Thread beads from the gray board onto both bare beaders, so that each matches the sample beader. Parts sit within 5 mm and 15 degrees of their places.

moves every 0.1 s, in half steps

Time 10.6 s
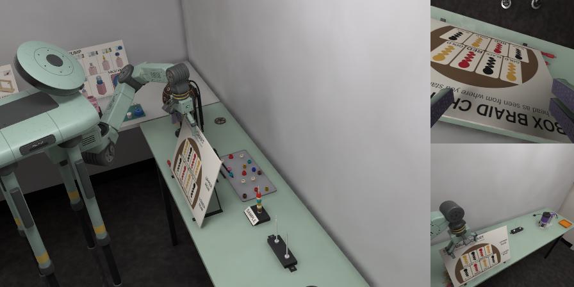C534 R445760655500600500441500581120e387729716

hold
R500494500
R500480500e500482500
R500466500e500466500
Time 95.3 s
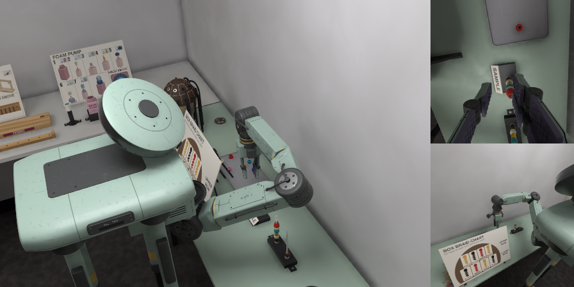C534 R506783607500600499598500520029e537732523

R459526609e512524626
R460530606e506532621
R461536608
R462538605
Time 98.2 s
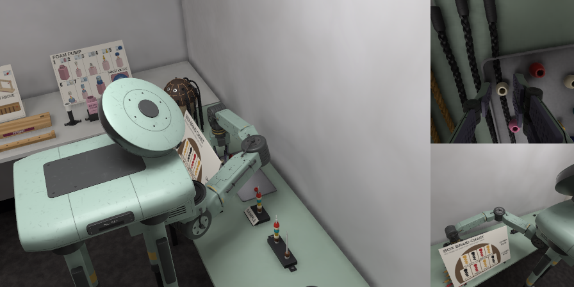C534 R478822682500600500598500520029e513755600

R500500500
hold
hold
hold
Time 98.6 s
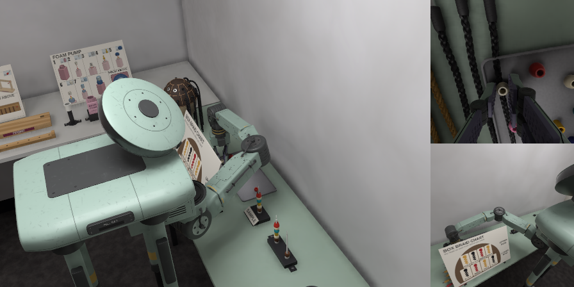C534 R478822682500600500598500520016e513755600

hold
hold
R500496500
R500480500
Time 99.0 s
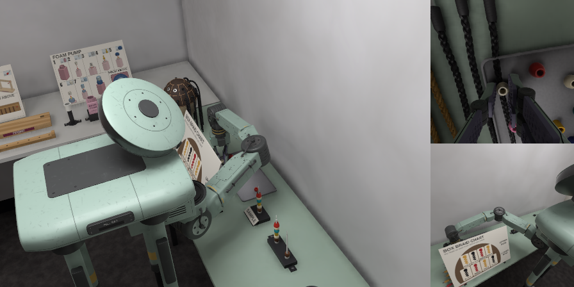C534 R478821682500600500598500520016e513755600

R502460493
R513444465500502500500
R524438438500504500500
R533446416
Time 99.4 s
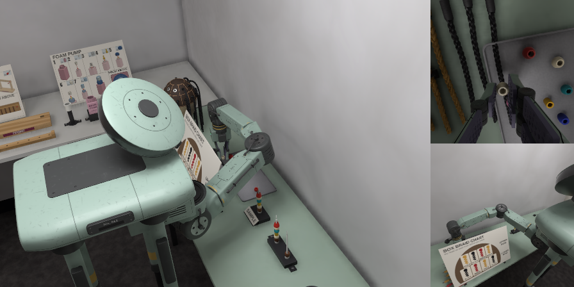C534 R480811676500600501598500518016e518748593

R536456406498502501500
R538460401498504501500
R538462399e550476409
R538462399498504501500e545480407
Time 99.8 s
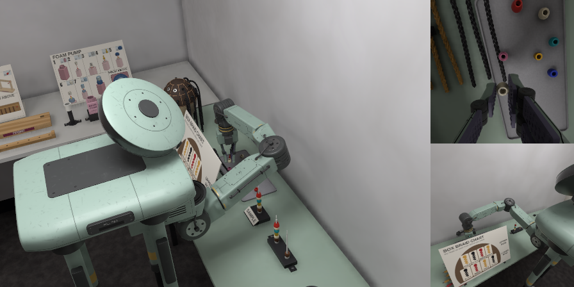C534 R488802656500600501599499516016e529742575

R538462399e538480405
R538462399496504501500e533480403
R538462399e526482401
R538462401498504501500e521486399
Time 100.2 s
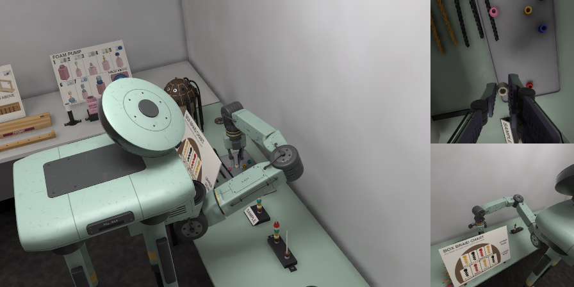C534 R495794635500600501599500514016e537738555

R536462402
R538462399498504501500
R536464400
R540464398
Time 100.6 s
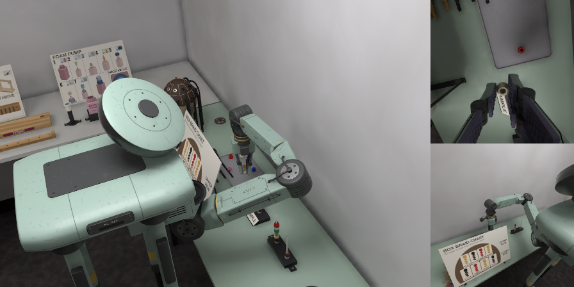C534 R503786615500600501599500511016e539736532

R540466398498502501500
R540472398498504501500
R537476397498504501500
R539482396497504499500
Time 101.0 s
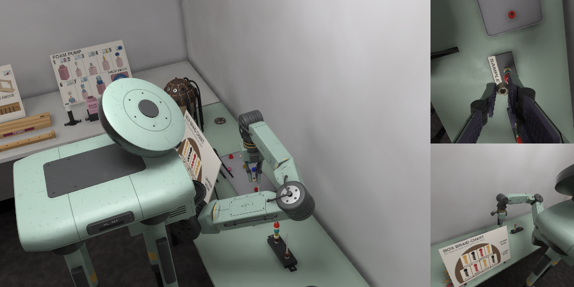C534 R511780593500600501600500509016e536738508

R539486396e454500387
R540492394498504501500e442500383
R539494392e428492384
R539502396498502501500e426500395
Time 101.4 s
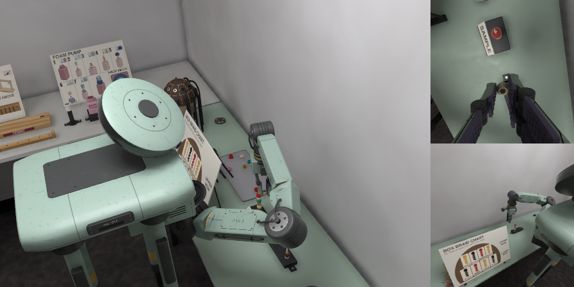C534 R519778572500600501600500507016e524739483

R539506396498504501500e416498403
R540510394498504501500e416510409
R540510394e408502418
R537512403497502499500e417502435
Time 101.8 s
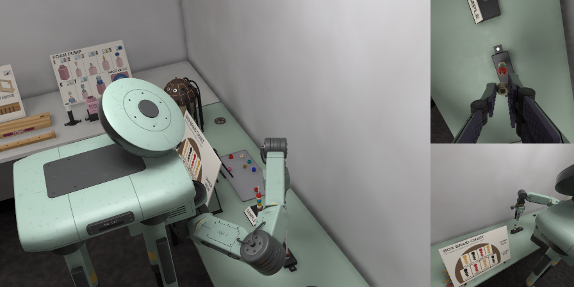C534 R527780550499600501600500505016e507740464

R532510414497504499500e418488449
R525508433e438492465
R516504456500502500500e462502478
R510502479
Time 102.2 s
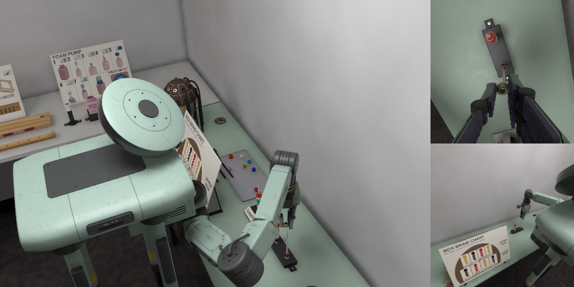C534 R533782535500600500600500503016e493740456

hold
R500500500
hold
R500502500
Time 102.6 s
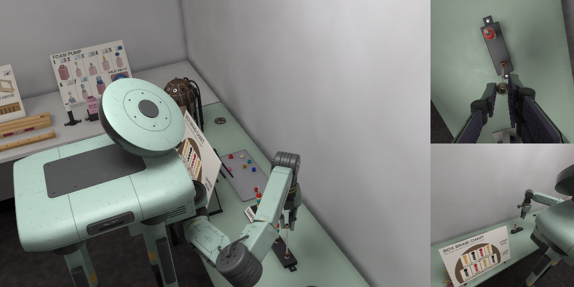C534 R533782534500600500600500503016e493740456

R501510502
R499518504
R499528504
R499534503
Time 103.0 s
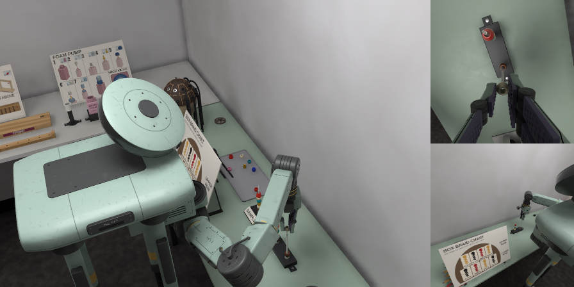C534 R533786535500600500600500503016e494741455

R500542500
R499550498
R499562498
R500568500
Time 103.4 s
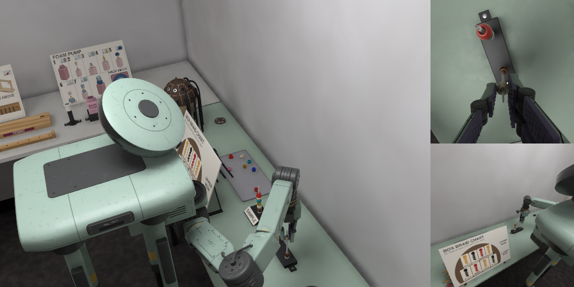C534 R533798535500600500600500503016e494746454

R501570502
R500566500
R500550500
R500534500
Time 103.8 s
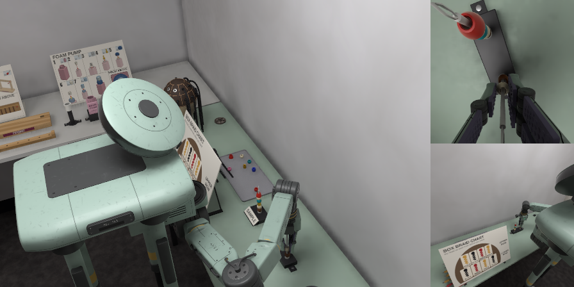C534 R533810535500600500600500503016e495752453

R500516500
hold
hold
hold
R500500500500500500513
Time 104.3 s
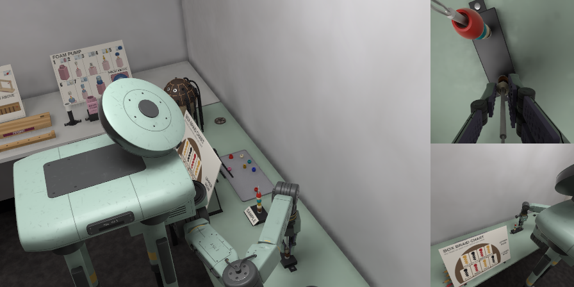C534 R533811535500600500600500503016e495753453

hold
hold
hold
hold
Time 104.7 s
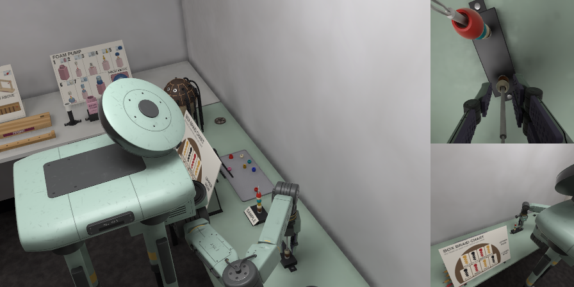C534 R533811535500600500600500503029e495753453

hold
R500488500
R500468500
R500440500
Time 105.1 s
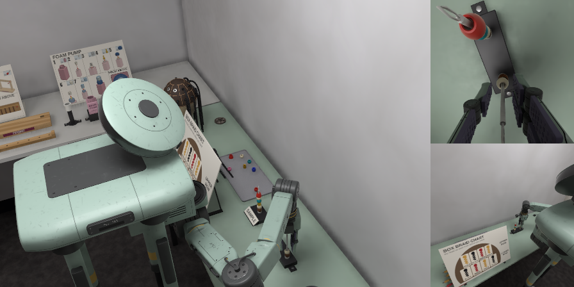C534 R533807535500600500600500503029e495752453

R500412500
R499394504500502500500
R499390509
R496410536
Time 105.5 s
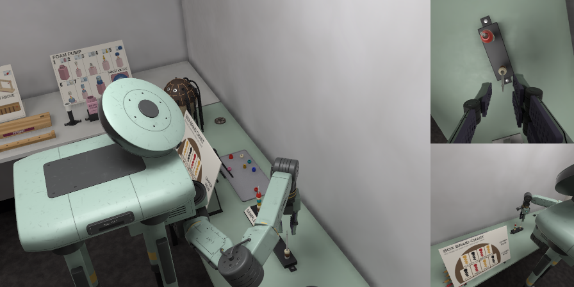C534 R533785536501600500600499502029e494742455

R493444575498504501500
R492476605498506501500
R491492614501506502500
R490498612503506501500e585486582
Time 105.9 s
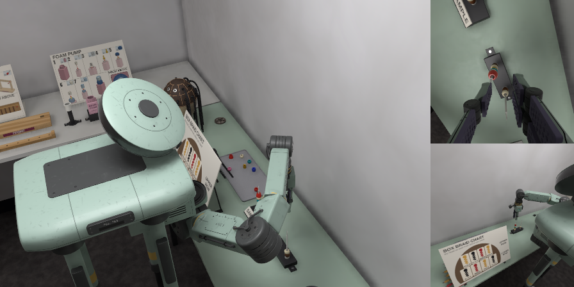C534 R531780557500600499600500498029e507731469

R488500613502506499500e588498589
R489504615502506499500e589512599
R488502617502506499500e575500607
R488506617502506499500e569506613
